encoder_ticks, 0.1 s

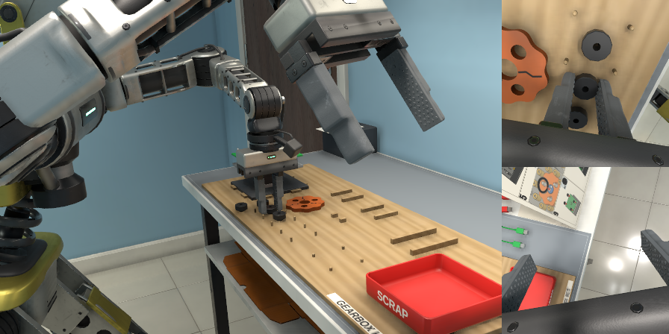R joints 126 70 -96 88 -110 102 -123, 470 -514 289, 37 -41 -83, -74 -67 0, 110. L joints 98 23 -104 100 96 -78 2, 420 54 25, 0 0 -100, -96 -29 0, 23. Torso joints 302. Base. Camera 328 -906 378, 6 96 -27, 99 -8 -8
3479,2846,955,3045,798,3206,644,110,3165,2313,865,3185,3139,1157,2067,23,302,0,0,2048

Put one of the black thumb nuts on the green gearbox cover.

3479,2846,955,3046,798,3207,644,110,3171,2314,870,3186,3145,1151,2067,14,302,0,0,2048
